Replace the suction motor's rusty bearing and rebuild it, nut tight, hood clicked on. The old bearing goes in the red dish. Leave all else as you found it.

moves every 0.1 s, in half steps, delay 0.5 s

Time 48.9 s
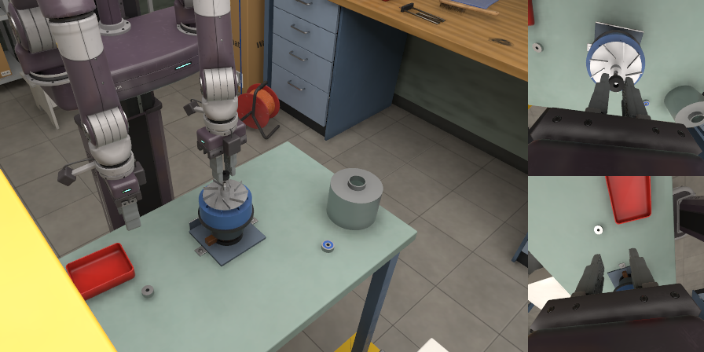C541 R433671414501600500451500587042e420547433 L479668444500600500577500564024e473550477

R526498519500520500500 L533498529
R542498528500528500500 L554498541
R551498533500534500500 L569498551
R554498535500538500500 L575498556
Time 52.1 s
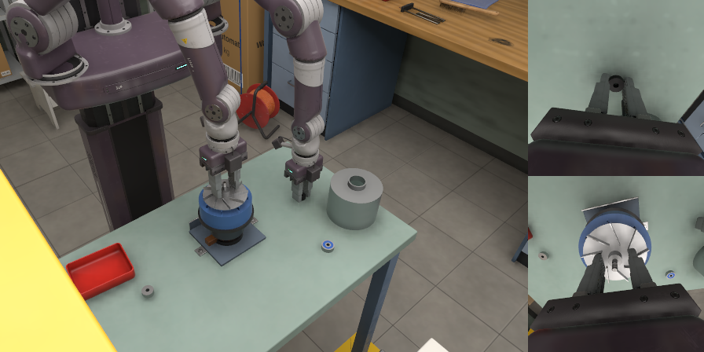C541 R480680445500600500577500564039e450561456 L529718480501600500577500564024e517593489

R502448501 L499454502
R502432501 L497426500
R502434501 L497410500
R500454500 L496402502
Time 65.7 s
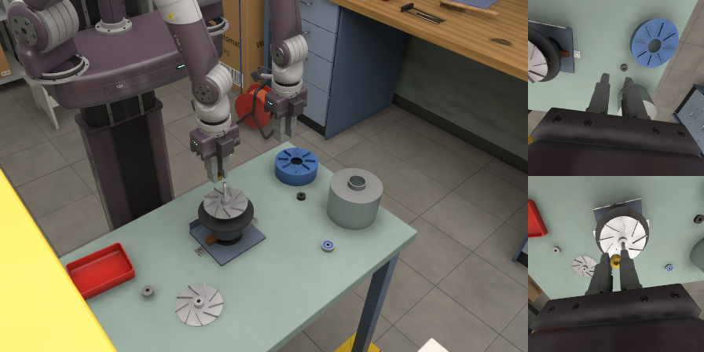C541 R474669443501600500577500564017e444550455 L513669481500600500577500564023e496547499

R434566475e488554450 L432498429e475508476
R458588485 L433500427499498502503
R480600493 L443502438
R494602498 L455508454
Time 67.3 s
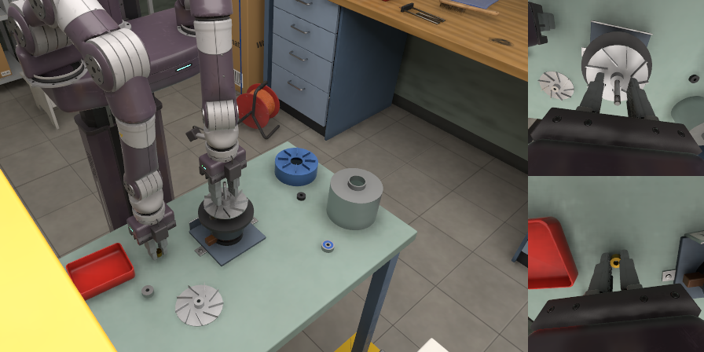C541 R439718428500600500577500564017e438591429 L479686444500600500577500564038e473565472

hold
R500492503 L499494502
R500470503 L499480502
R500446500 L499462502
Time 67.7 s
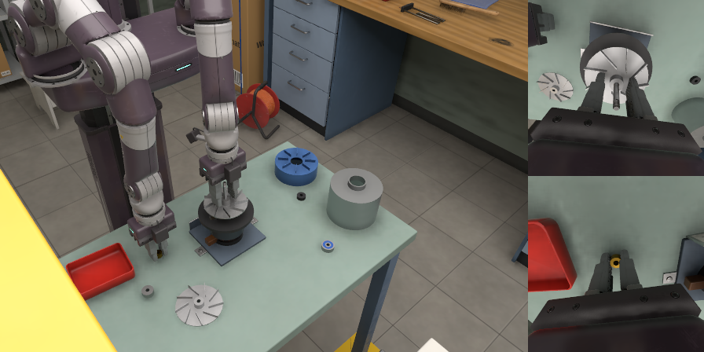C541 R439719428500600499577500564018e438592429 L479687444500600500577500564022e474566472

R499422502 L499448502
R499408502 L499440502
R497400497 L500436500
R494402492e478406505 L500440500e497474516
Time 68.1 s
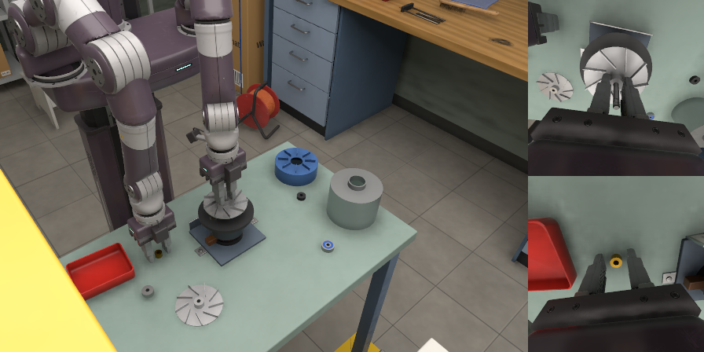C541 R439718428500600499577500564036e438591429 L479686444500600500577500564021e474566472

R490404484 L498450499
R488410477 L499462502
R487434478 L497480503
R489458482 L499490502
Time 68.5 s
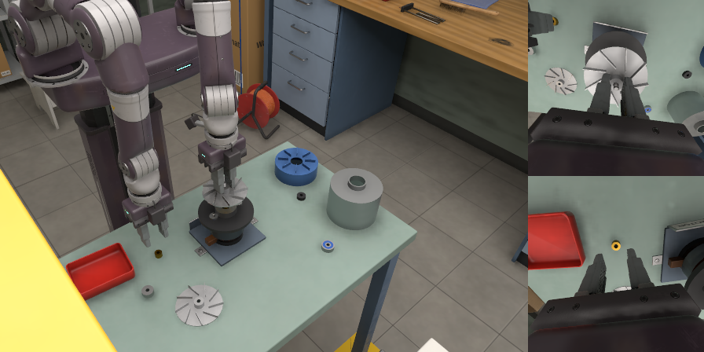C541 R439701428501600499577500564036e436577431 L479676444500600500577500564021e473558476

R492472485
R492474485
R492472485
R492472485
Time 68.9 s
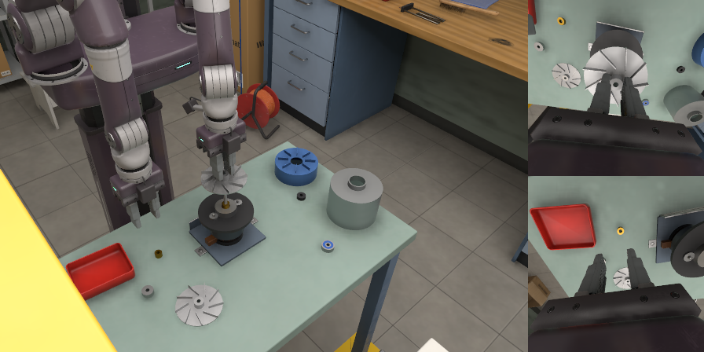C541 R437682424501600499577500564036e430558433 L479666444500600500577500564021e472551480

R489474485
R490476484
R490476481 L500498503
R493482486
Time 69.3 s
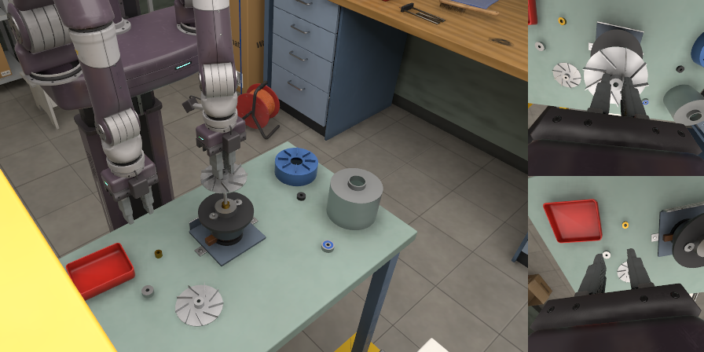C541 R435676421500600499577500564036e425551433 L479666444500600500577500564021e472550481

Re509486474
R499498502
hold
Re515490473
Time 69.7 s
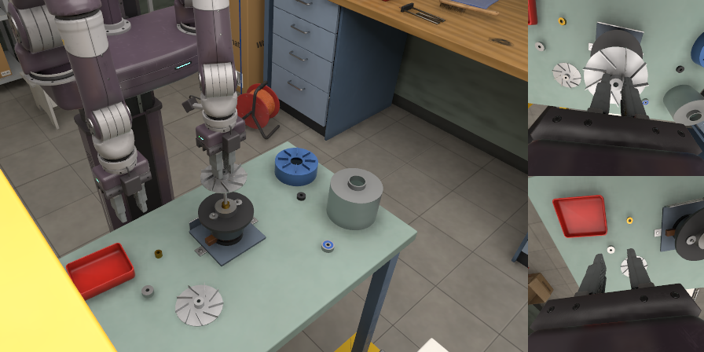C541 R433671417500600500577500564036e422547433 L479666444500600500577500564021e472550481

hold
R500498503 L500498503
R502498504 L502500504
R503498505
Re516492475
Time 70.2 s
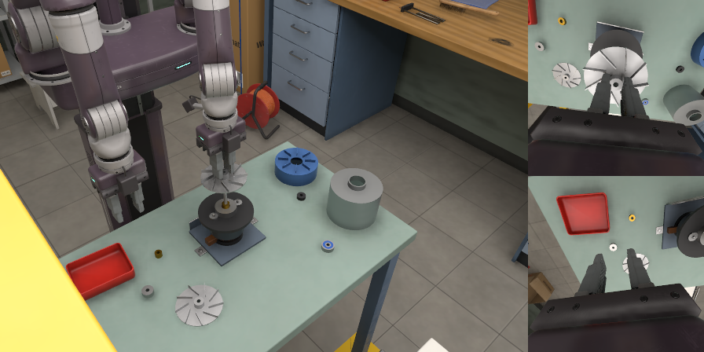C541 R433670415500600500577500564036e420546433 L479666444500600500577500564021e472550481

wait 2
R523498517 L515496529
R551498533 L533496557
R575498548 L547498580
R585498557 L556498592
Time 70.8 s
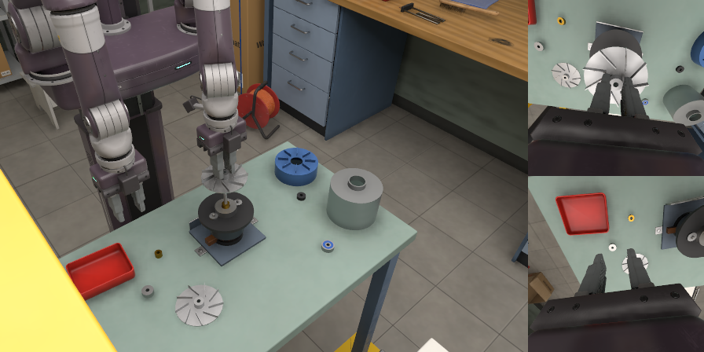C541 R433670416500600499577500564036e420546433 L479666444500600500577500564021e472550481

R590498558 L557498593
R590498558 L556502592
R588500557 L553518589
R588498557 L548536583
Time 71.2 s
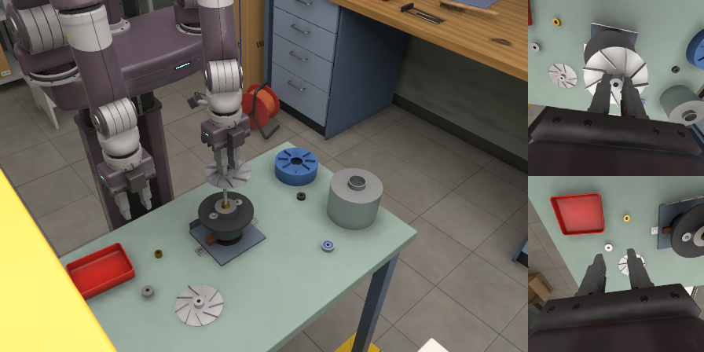C541 R438670419500600500577500564036e424546436 L482666449500600500577500564021e474548484

R587498556 L536564565
R584500553 L523586544
R564512542 L510600522
R540524527 L502604507
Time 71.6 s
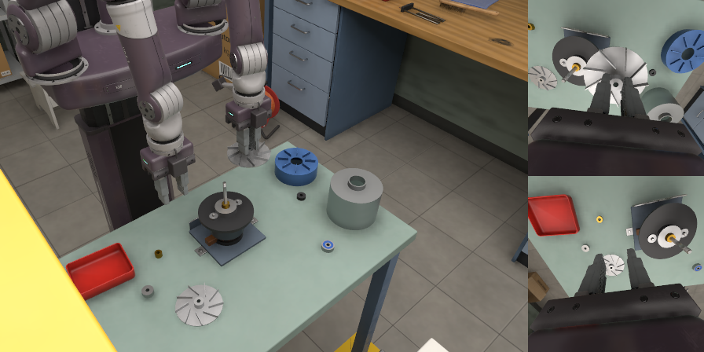C541 R456670430500600499577501564036e435547445 L494666468499600499577501564021e483545492

R518544513 L497606503
R505560504 L497604500
R499570502 L497596500
R497570500 L497584500
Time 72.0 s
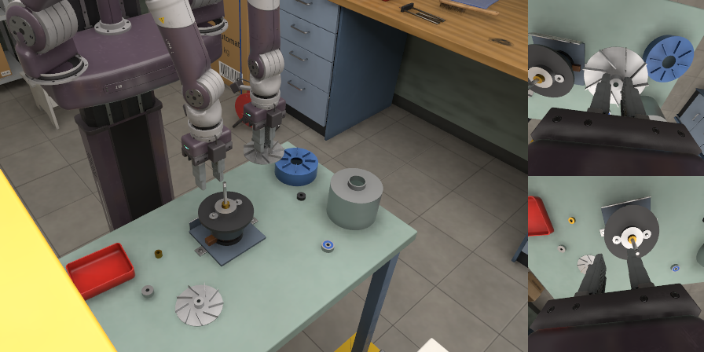C541 R474670442500600499577501564036e444551454 L502679481500600500577500564021e494554493

R497556500 L496562502
R496540502 L496538502
R496520502 L496516502
hold
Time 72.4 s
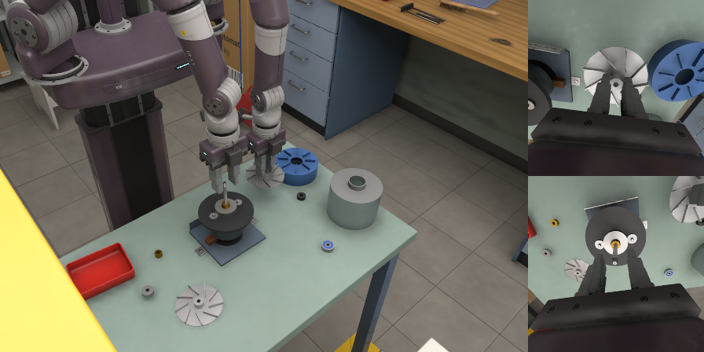C541 R480678445500600500577500564036e450559456 L503701482500600500577500564021e500574487

hold
R500498500500502500464 L500498500500502500510
R500500500 L500498500500500500508
R499500502500500500500
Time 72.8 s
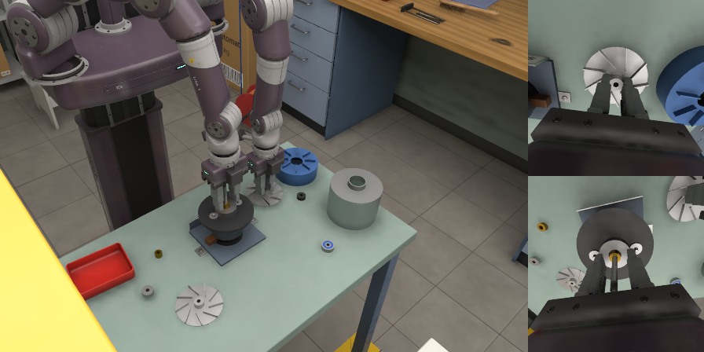C541 R480691445500600500577500564036e454569454 L503715482500600500577500564021e501588484

R499500502
R499496502 L499494502500502500500
R499478502 L500472500500506500500
R499458502 L497448500500512500500
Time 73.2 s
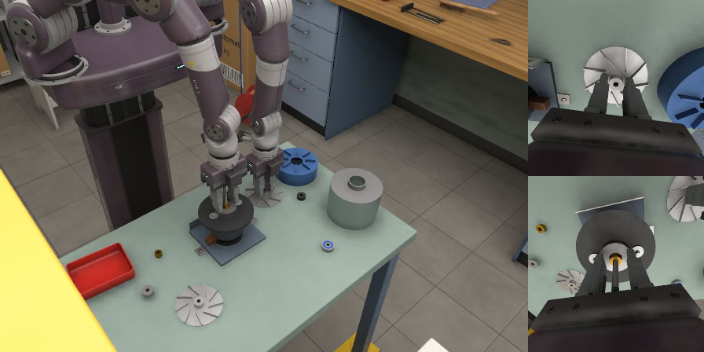C541 R480692445500600500577500564021e454570454 L503716482500600500577500564031e501589484

R499440502 L497430500500524500500
R499432502 L499422502500532500500
R499428502 L502422501500536500500
R499432502 L504424501500538500500
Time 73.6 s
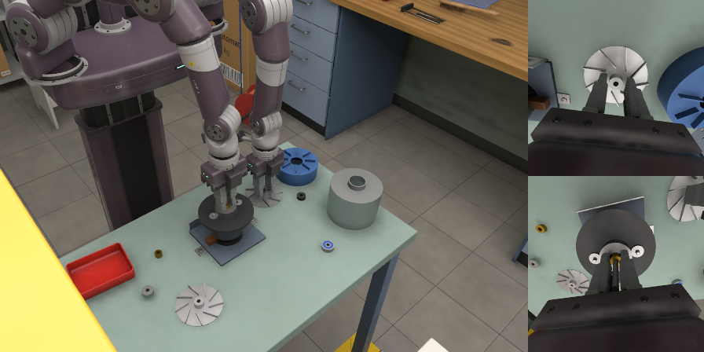C541 R480692445500600500577500564017e454570454 L503715482500600500577500564029e501589484

R500442500 L509428502500538500500
R499456502 L515430505500538500503
R499476502 L520432504500538500500
L526432506502536501504
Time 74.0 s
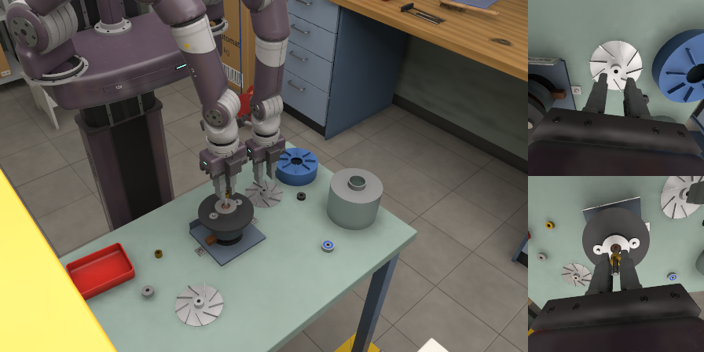C541 R480681445500600500577500564017e451561455 L503702482500600500586500551029e500576486

R498498499 L533438507502534501500
L536444507502532501500
L535452509500528500500
L532460509500524500500
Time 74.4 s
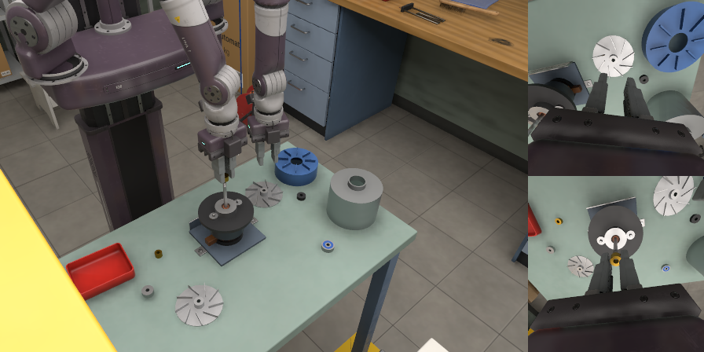C541 R480669445500600500577500564017e446552457 L505687483501600499596500526032e498561491

L522474508500518500500
L510488503500508500503
hold
hold
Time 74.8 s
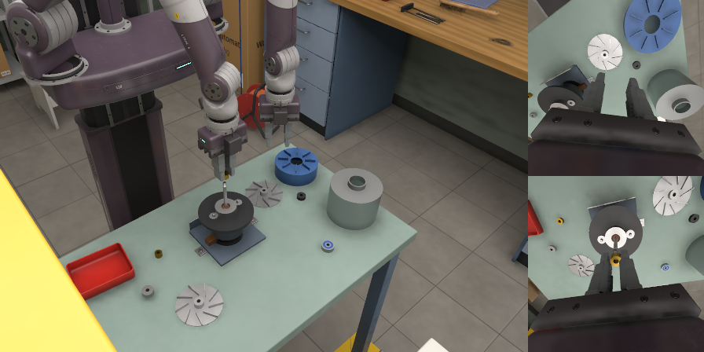C541 R480668445500600500577500564017e446551457 L512675484500600500600500502036e502549495

hold
hold
hold
hold
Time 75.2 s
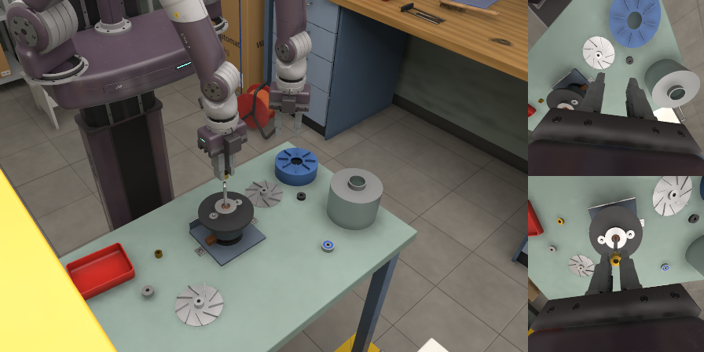C541 R480668445500600500577500564017e446551457 L517669486500600499599500489039e502545499

hold
R496498499 L496498499
hold
hold
hold
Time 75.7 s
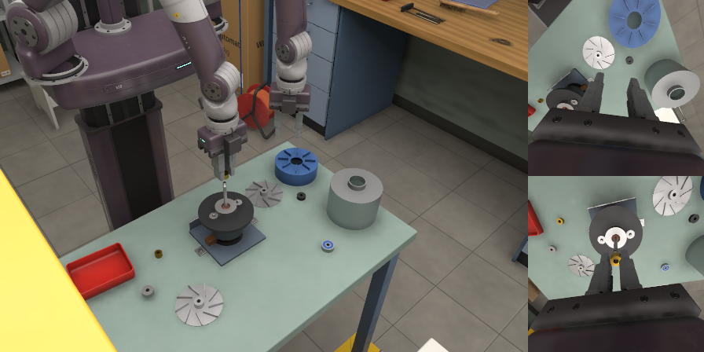C541 R480668445500600500577500564017e446551457 L517669485500600499599500489039e502545499

R477498481 L477498478500500500504
R455498457 L454498453500500500510
R437498436 L436498433
R428500428 L427498422500500500506
R425500425 L423498418
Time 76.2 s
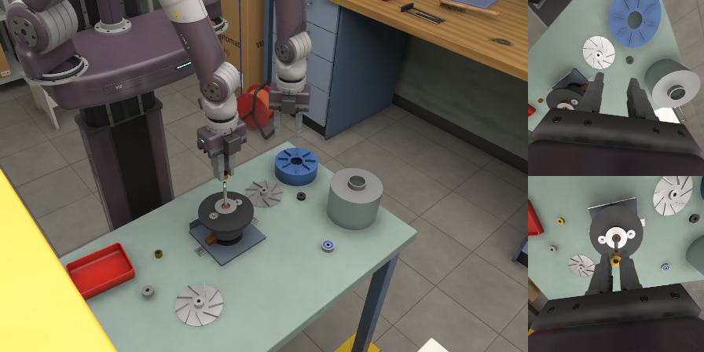C541 R480668445500600500577500564017e446551457 L517669485500600500599500489039e502545499

R426504426 L424498419500500500506
R431522430 L424498419
R438544437 L424498419499500502506
R455570454 L427500422
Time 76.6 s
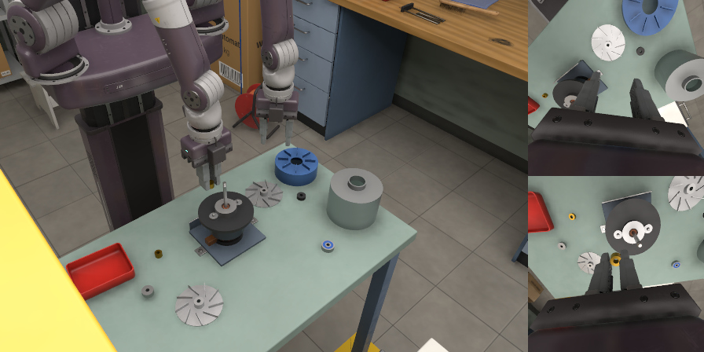C541 R471668435501600500577499564017e442550451 L507669475500600500599500489055e496545493

R471588473 L433504430
R486598488 L452516448
R496602499498500499500 L472534471
R499604504 L488554490
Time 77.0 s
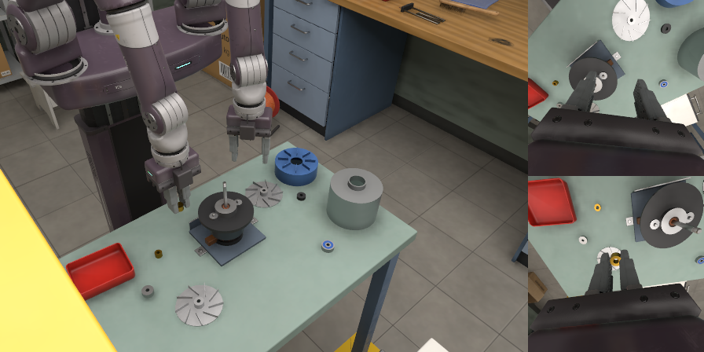C541 R456671420501600500577499564017e434550440 L492669458501600501599499489067e483547483

R502602504 L496568499
R500594503 L499574502
R500584503 L500572503497498500500
R499560504 L500558503
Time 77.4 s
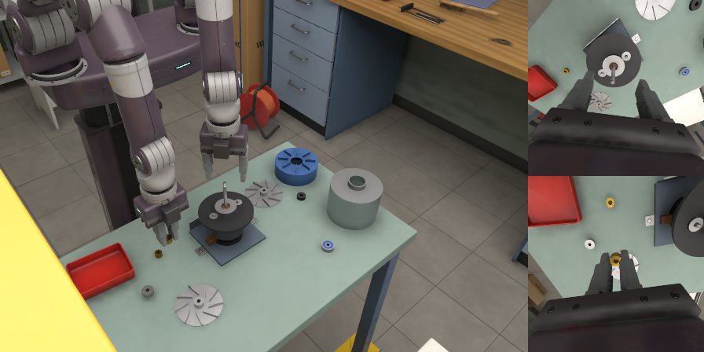C541 R451690414500600500577500564017e435564430 L480671445500600501599500489067e474551476

R500536506 L499542504
R502516504 L499522504
R500504503
hold
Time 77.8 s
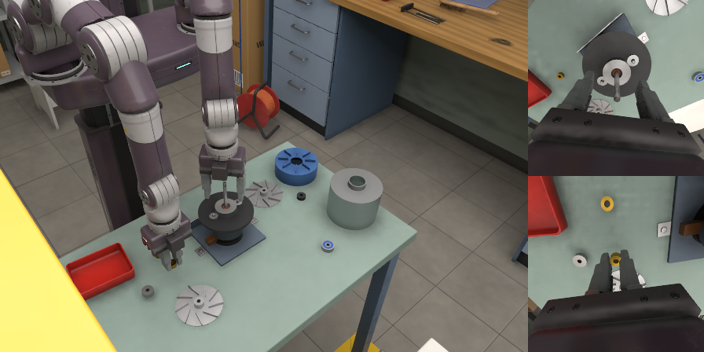C541 R451711414500600500577500564017e439583426 L479686444500600501599500489067e474562470

R500500503500500500519 L500498500500500500460
L500498500500500500460
L499500502500500500460
R499498502 L497500503500500500490
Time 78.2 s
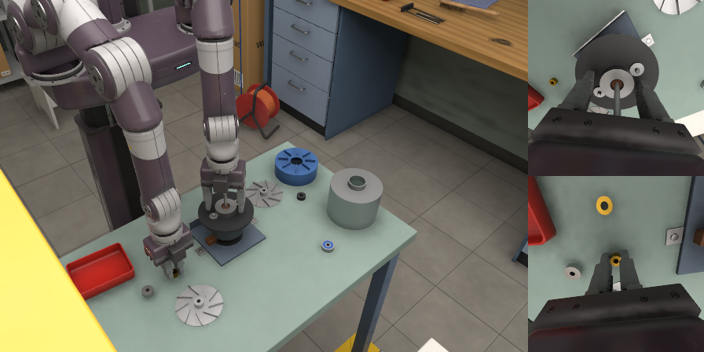C541 R451718414500600500577500564017e439592425 L479694444500600500600500490067e475570467

R499494502 L497496503500500500490
R499470502500494500500 L497482503500500500490
R499444502500486500500 L499464502
R499424502500476500500 L499448502
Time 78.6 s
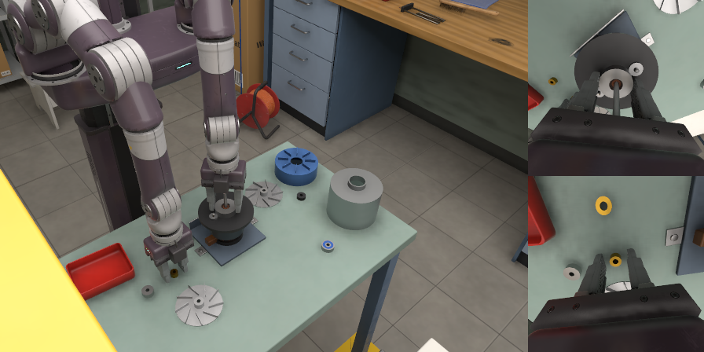C541 R451718414500600500577500564036e440593425 L479694444500600500600500490051e475571467

R497416503500468500500 L499440502
R495414503500464500500 L499438502
R490416502502464501500 L499438502
R485420503502462501500 L500440503
R477424502500462500500 L502442501
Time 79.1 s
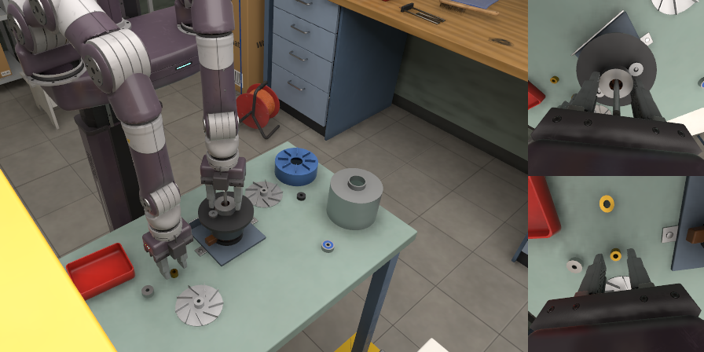C541 R451712414501600500574500567036e439587426 L479690444500600500600500490051e474567468

R468428504500462500500 L500452500
R461430506502464501500 L499464502
R451434505502462501500 L499480502
R445442506502464501500
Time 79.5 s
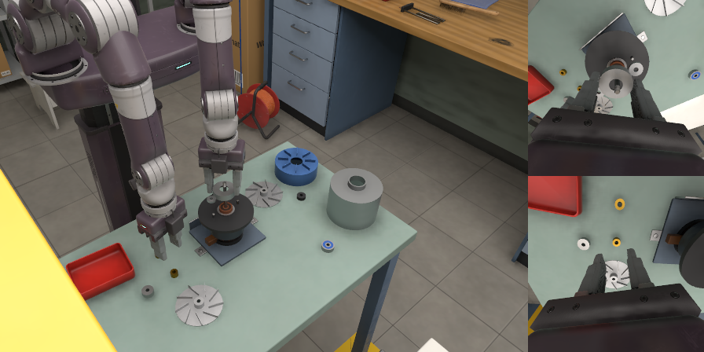C541 R450695414501600500556500583036e436571428 L479678444500600499600500490051e473557472

R448454506500470500500
R459466505499476502500
R475482505 L500498503
R492492503502496501500
